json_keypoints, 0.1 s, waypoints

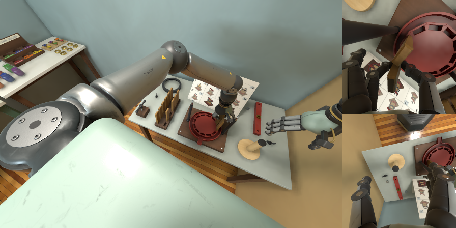R 497 -275 370, -1 0 -100, 0 100 0, 126, tips 0 -75 145, 23 74 147, 0 74 147, -23 74 147. L 607 -40 146, 12 -15 -98, -59 78 -19, 5, tips 0 11 143, 23 -78 144, 0 -11 147, -23 -89 140. Base. Camera 115 34 793, 45 28 -85, 52 -85 0
{"right": {"points": [497.7, -275.9, 489.8, 497.0, -348.4, 369.4, 496.5, -202.3, 370.1], "thumb": [0.0, -75.3, 145.1], "index": [23.0, 73.7, 146.7], "middle": [0.0, 73.7, 146.7], "ring": [-23.0, 73.7, 146.7]}, "left": {"points": [592.6, -21.8, 263.4, 599.5, -30.3, 143.3, 614.3, -49.7, 148.1], "thumb": [0.0, 11.2, 142.8], "index": [23.0, -78.0, 144.4], "middle": [0.0, -11.4, 146.7], "ring": [-23.0, -88.8, 140.2]}, "base": [0.0, 0.0, 0.000]}

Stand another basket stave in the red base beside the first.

{"right": {"points": [497.1, -274.5, 489.8, 497.0, -347.8, 369.9, 497.0, -201.7, 369.6], "index": [23.0, 73.6, 146.8], "middle": [0.0, 73.6, 146.8], "ring": [-23.0, 73.6, 146.8]}, "left": {"points": [591.7, -21.7, 256.2, 600.9, -32.9, 136.6, 612.7, -48.6, 140.7], "thumb": [0.0, -10.3, 131.2], "index": [23.0, -77.6, 144.6], "middle": [0.0, 26.0, 122.9], "ring": [-23.0, -89.4, 139.9]}, "base": [0.5, -0.6, 0.000]}
